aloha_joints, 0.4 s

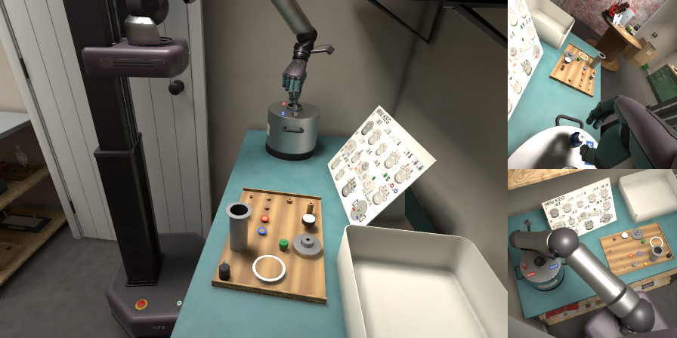R joints -19 67 9 66 -30 81 157, 551 127 1045, 0 0 -100, -48 -88 0, 33, tips 15 23 124, 24 71 125, 6 71 125, -10 40 66, -21 39 60. Torso joints 935. Base. Camera 285 -992 1394, 9 85 -51, 100 -8 4
[-0.327, 1.165, 0.160, 1.158, -0.528, 1.412, 2.744, 0.35, 0.015, 0.023, 0.124, 0.024, 0.071, 0.125, 0.006, 0.071, 0.125, -0.010, 0.040, 0.066, -0.021, 0.039, 0.060, 0.935, 0.000, 0.000, 0.000]

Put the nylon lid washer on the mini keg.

[-0.325, 1.151, 0.158, 1.161, -0.525, 1.422, 2.737, 0.34, 0.015, 0.023, 0.124, 0.024, 0.072, 0.125, 0.006, 0.071, 0.125, -0.010, 0.040, 0.065, -0.021, 0.039, 0.060, 0.935, 0.000, 0.000, 0.000]
